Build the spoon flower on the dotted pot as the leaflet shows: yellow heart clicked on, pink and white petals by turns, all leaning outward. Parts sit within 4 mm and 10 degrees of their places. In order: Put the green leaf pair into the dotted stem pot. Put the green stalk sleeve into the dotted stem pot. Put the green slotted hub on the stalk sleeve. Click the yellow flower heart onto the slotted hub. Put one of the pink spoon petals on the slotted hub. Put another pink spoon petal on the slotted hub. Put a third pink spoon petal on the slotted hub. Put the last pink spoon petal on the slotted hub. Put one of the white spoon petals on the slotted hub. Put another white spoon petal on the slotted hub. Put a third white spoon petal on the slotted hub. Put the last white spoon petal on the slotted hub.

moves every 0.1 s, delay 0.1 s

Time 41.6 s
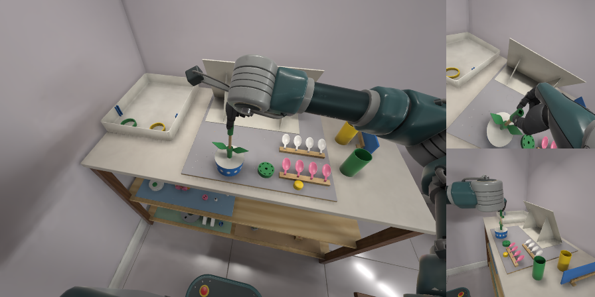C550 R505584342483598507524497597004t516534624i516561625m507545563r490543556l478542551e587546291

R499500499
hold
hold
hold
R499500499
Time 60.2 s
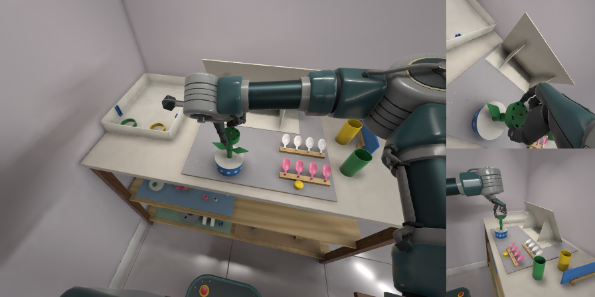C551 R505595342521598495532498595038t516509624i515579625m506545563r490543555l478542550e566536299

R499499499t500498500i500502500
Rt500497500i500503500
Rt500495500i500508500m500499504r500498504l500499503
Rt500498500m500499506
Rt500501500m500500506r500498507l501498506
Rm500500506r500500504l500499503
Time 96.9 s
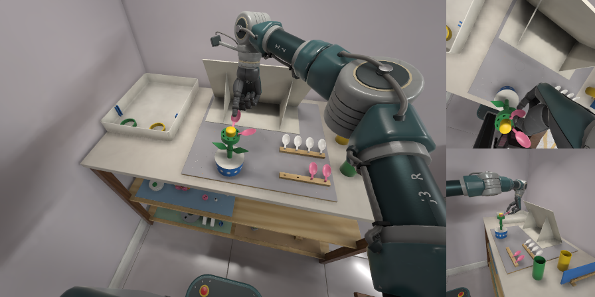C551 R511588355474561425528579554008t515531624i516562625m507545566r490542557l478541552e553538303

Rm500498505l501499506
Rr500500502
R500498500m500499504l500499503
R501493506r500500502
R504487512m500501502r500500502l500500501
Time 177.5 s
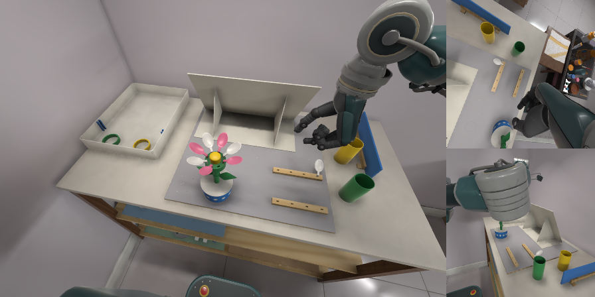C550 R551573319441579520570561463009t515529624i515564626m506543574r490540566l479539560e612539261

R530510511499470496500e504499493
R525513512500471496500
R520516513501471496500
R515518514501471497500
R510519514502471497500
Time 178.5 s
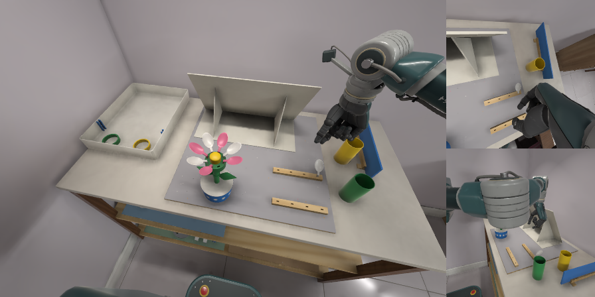C550 R569591330456584468574554540009t515529624i515564626m506543574r490540566l479539560e612545263

R512531516499472504500
R514534515497472506500
R516537515495474507500e491513514
R518540514493475508500
R518540514491476507500
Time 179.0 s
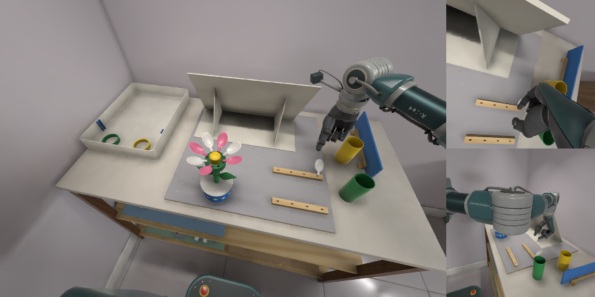C550 R577607338469578445543563565009t515529624i515564626m506543574r490540566l479539560e609551268

R517538513490478506500
R513532510492481505500
R510524507494486503500
R506514503496491501500
R502505501
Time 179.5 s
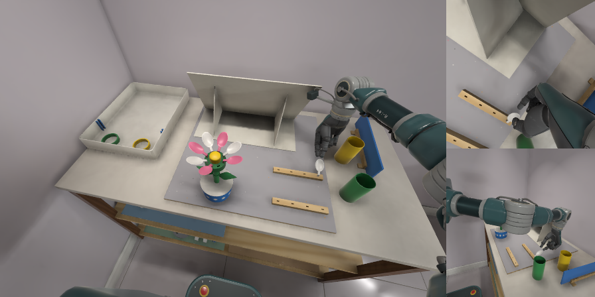C551 R585623342483565426514576563009t515529624i515564626m506543574r490540566l479539560e597560281

hold
R499499499
hold
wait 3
R499499499501500500500
hold
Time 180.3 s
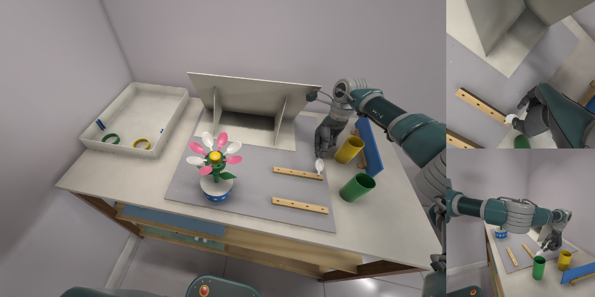C551 R586624342484565426514576564009t515529624i515564626m506543574r490540566l479539560e597560281

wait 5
R498499499
hold
R498498499
hold
hold
hold
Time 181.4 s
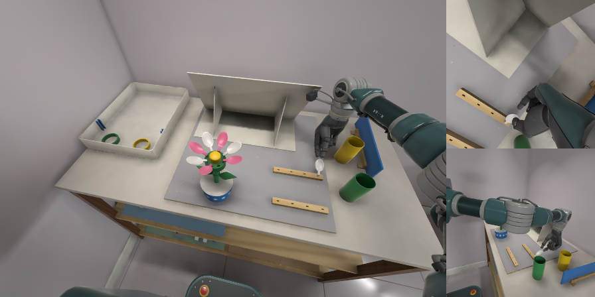C551 R585623342484566426514575564009t515529624i515564626m506543574r490540566l479539560e597560281

R498504492
R496508485
R496510483
R496508487
R497505493
hold
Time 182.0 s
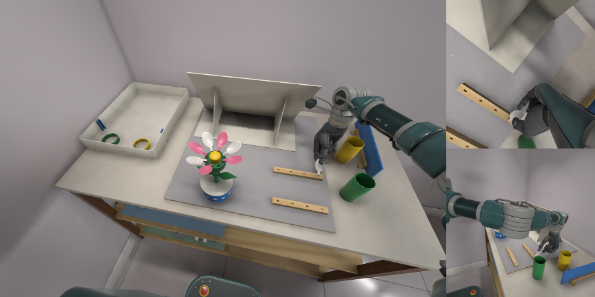C550 R584627337484566426514575564009t515529624i515564626m506543574r490540566l479539560e601561277

R499499499
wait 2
Rt500505500i500495500
hold
Ri500494500
Rt500504500i501494500
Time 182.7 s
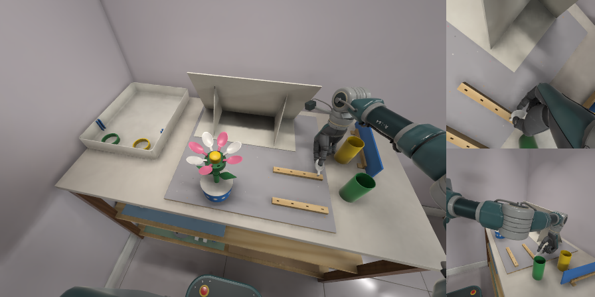C550 R584627337484566426514576564003t515534624i516560626m506543574r490540566l479539560e601561277

Rt500504500i501494500
Rt500504500i501494500
Rt500504500i501495499
Rt500502499
Rt501507497i501493497m500500498r500500498l500501498
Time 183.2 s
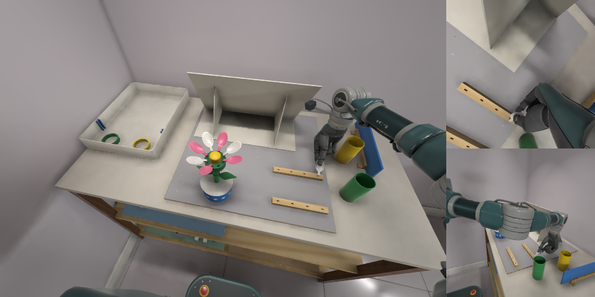C551 R584627337484566426514575564000t515537625i517554626m506543574r490540566l479539560e601561277

Rt501511496i501489496m500500497r500500497l500500497
Rt501512496m500500497r500500497l501500497
Ri502489496m500500497r500500497l501500497
Rm500500497r500500497
Rm500500497r500500497l500500498
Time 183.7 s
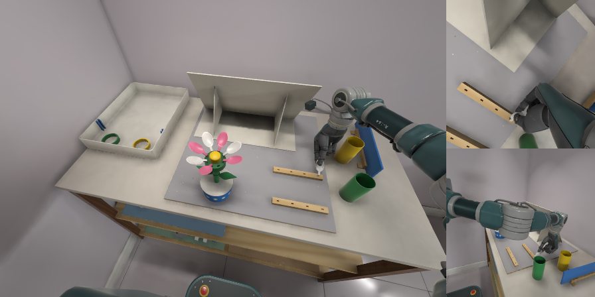C550 R584627337484566426514576564000t515538624i516553626m506543571r490540562l479539556e601561277

Rm500500497r500500497l500500498
R499498499
R499489499m500500497r500501498l500501498
R499478498
R496466493500504500500m500500497r500501498
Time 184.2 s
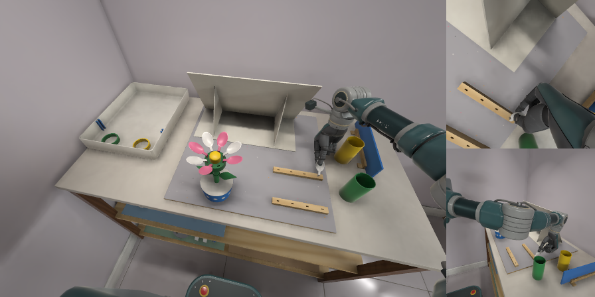C551 R584626337484565426514576564000t515538624i517553626m507544566r490540558l479540553e601561276

R492458486500509501500
R489453478500515501500m500501498r500501499l500501499
R486451473500518501500
R485450471500520501500
R484450471500521502500t502511497r499501499l500501500
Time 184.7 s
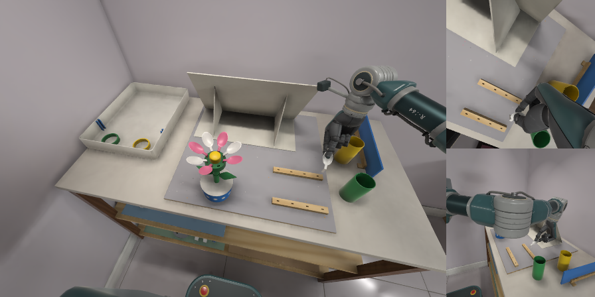C550 R580606329471566431524575561000t515538624i517553626m507545563r490542556l478541551e609553268

R484450471499521502500
R484450471499520501500e513482473
R484450471500520501500
R483450471500520501500
R483451470500521502500
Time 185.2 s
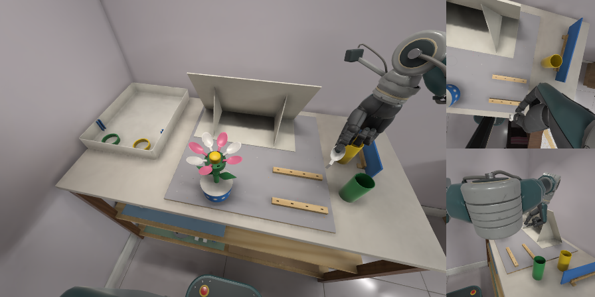C550 R570579315445566449544575549000t515538624i517553626m507545563r490542556l478542551e617544251

R483451470500521502500
R483451470501520501500
R483450470501520501500
R482450471501520501500
R481451471500521501500e501481485
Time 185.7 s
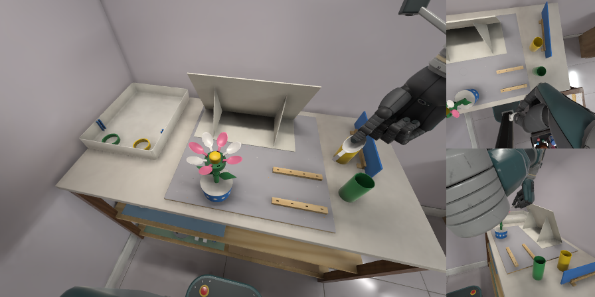C550 R562555301429565473557575532000t515538624i517553626m507545563r490542556l478542551e620537241

R476458473501524501500e499480488
R470468475501527501500
R463488484502529501500
R458506493502530501500
R454523501502530501500
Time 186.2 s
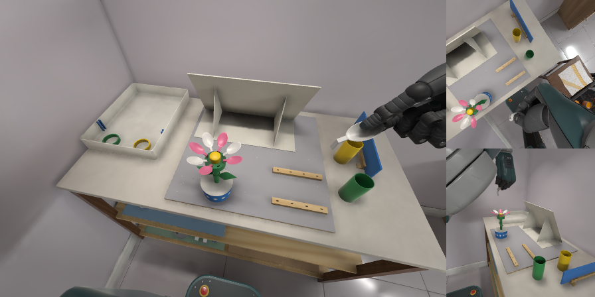C550 R548541292424565509565575506000t515538624i517553626m507545563r490542556l478542551e619529239

R452531505502530500500
R452535506502530500500
R451535506502530500500e477477539
R451535507502529500500e468472545
R450535507502529500500
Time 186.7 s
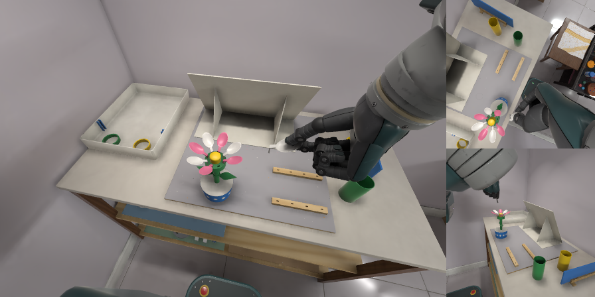C550 R525556296440564547561576475000t515538624i517553626m507545563r490542556l478542551e609519257

R450535507502530499500
R451535507502529499500t503511496r500501500
R455535507501526499500
R463534506501522500500
R476530503501514500500
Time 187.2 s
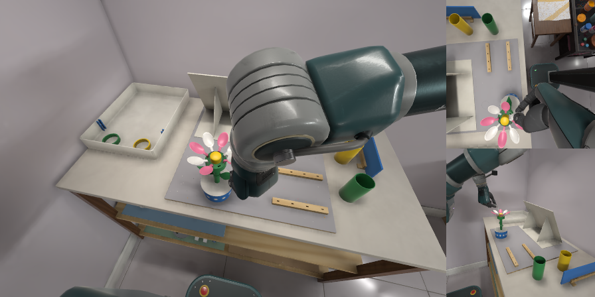C550 R505572301467563570546576453000t515538624i517553626m507545563r490543556l478542551e584508279

R489524501501506500500
R496514499
hold
R498500499500500500500
hold
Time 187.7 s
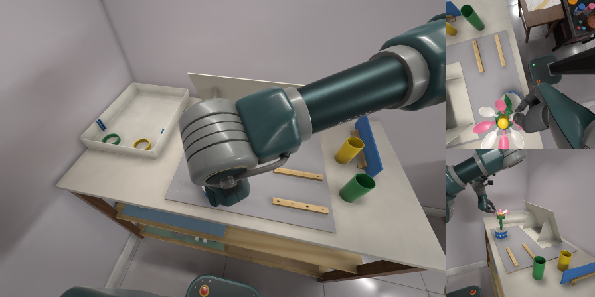C550 R500582302477563575539576448000t515538624i517553626m507545563r490543556l478542551e573509287

hold
R499500500
hold
hold
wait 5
R499503500500503502500
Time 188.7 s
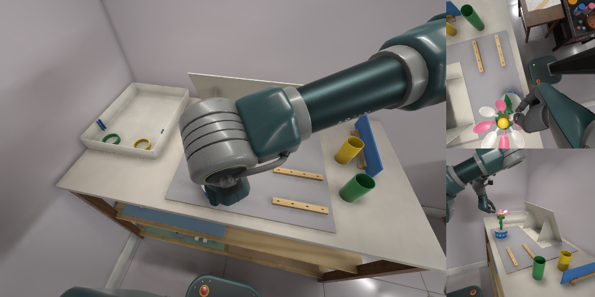C550 R500582302477563574539576448000t515538624i517553626m507545563r490543556l478542551e573509287

R500506501500505503500e503502500
R500506501500504503500
R499503500
R499502500
hold
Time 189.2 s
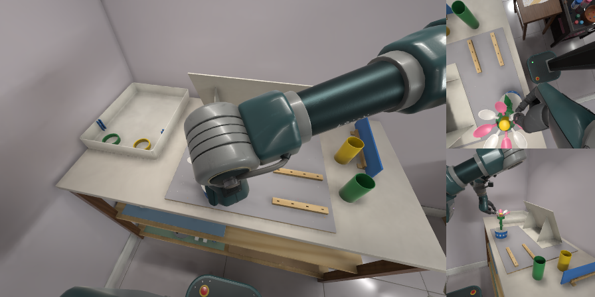C550 R500584303478562576534577447000t515538624i517553626m507545563r490543556l478542551e573510287

R498501499
hold
R498500499500500501500
R499500500499500504500
R501501501497500506500
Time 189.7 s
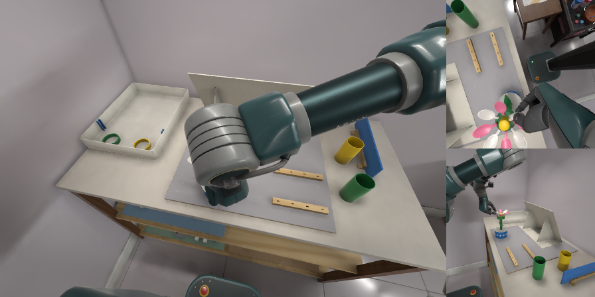C550 R500584303477562575533578446000t515538624i517553626m507545563r490543556l478542551e575511287

R503501501496500508500
R503502502496500508500
R502502501497500507500
R500501500498500504500
R499500499
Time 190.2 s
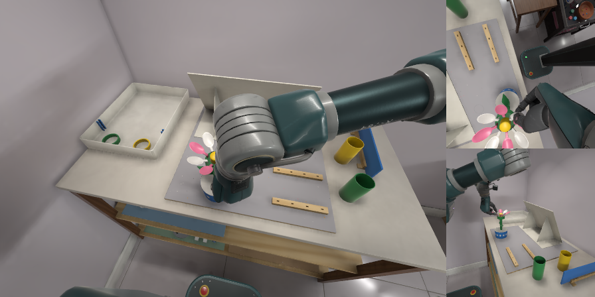C550 R501585304470563572523578442000t516538624i517553626m507545563r490543556l478542551e583517285

hold
hold
R499502499501502501500
R500504498501505503500
R500505498502504503500
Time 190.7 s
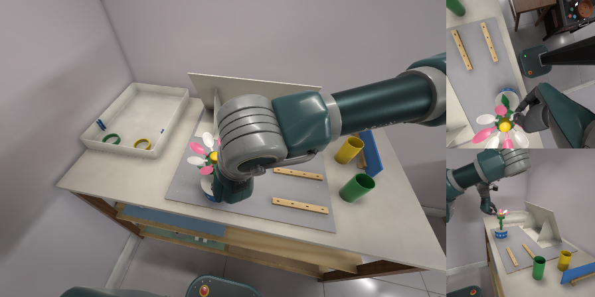C550 R501586304470562572521578442000t516538624i517553626m507545563r490543556l478542551e584517284

R500504498502502502500
R499503498
hold
R498500499
hold
hold
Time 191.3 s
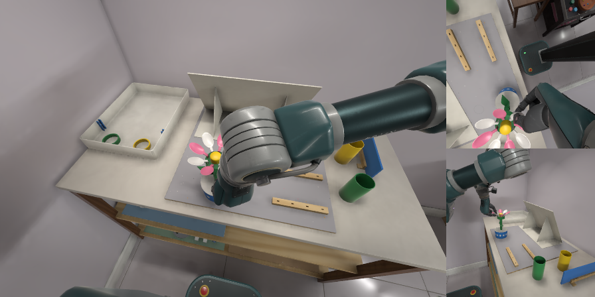C550 R502587303471560574518580443000t516538624i517553626m507545563r490543556l478542551e585518285

Rt501506498i501495498
Rt499500500i500499500
Rt500499500i500501500
Rt501498500i500501500
Rt501498500i500502500
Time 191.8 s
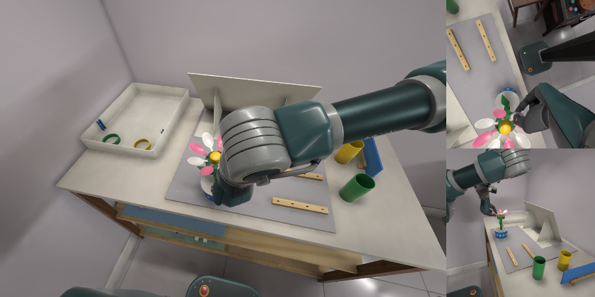C550 R502587303471560574518580443000t515536624i517554626m507545563r490543556l478542551e585518285

Rt500498500i499503500
Rt500492500i499510500m500499504r500498503l501498502
Rt500493500r500499503l500499503
Rt500496500m500498505r500498506l501498505
Rm500500506r500500504l500499504
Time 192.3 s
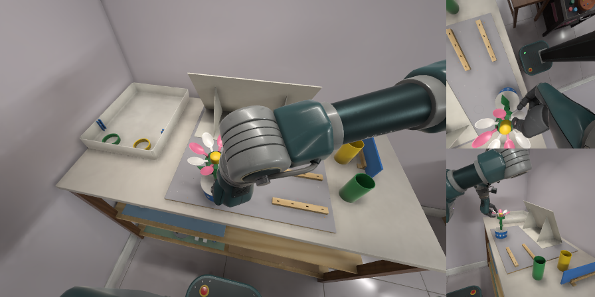C550 R502587303471560574518580443010t515528624i516564626m507543567r490541560l478540555e585518285

Rr500500502
Rm500501504r500500502l500500502
Rr500500502
Rm500500502r500500502l501500502
R500497496r500500502
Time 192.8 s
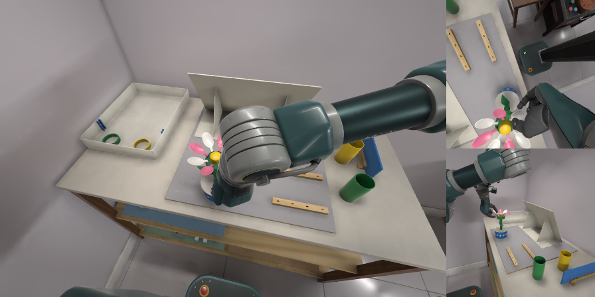C550 R502587303471560574518580443011t515528624i516565626m507544573r490541564l478540558e585518285

R502492491
R505485486r500499501
R506478484r500499501
R506472484e510482482
R505468485
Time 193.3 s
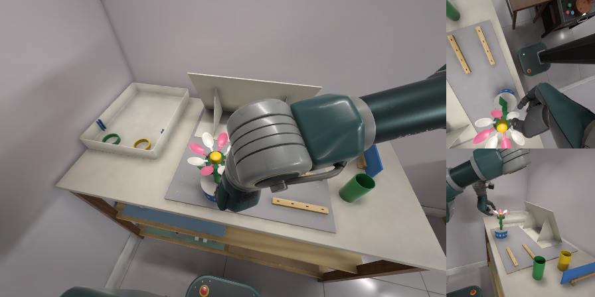C550 R504579297470560574517580443011t515528624i516565626m507543574r490540566l479540559e588513279

R504466486
R504467486
R503471488
R502477490
R501485494
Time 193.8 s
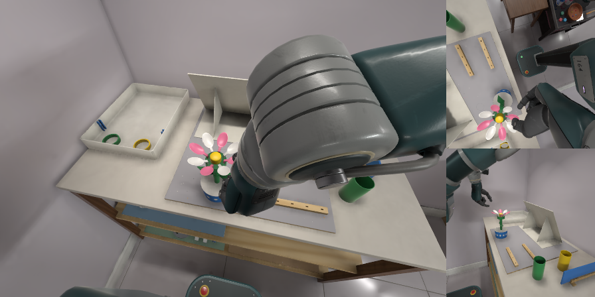C550 R506564291470560574517580443011t515528624i516565626m507543574r490540566l479540559e592507271

hold
hold
hold
hold
hold
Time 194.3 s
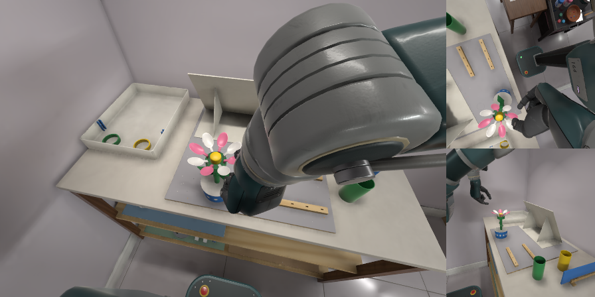C550 R507562291470560574517580442011t515528624i516565626m507543574r490540566l479540559e592506270

hold
hold
hold
hold
hold
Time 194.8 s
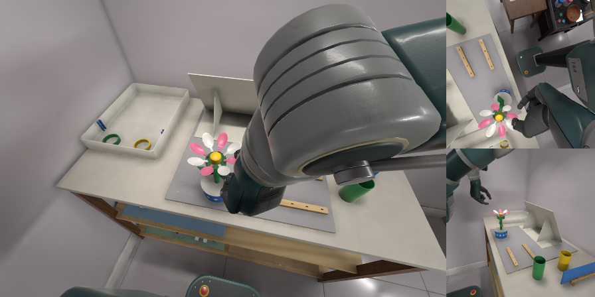C550 R507562291470560574517580443011t515528624i516565626m507543574r490540566l479540559e592506270

done
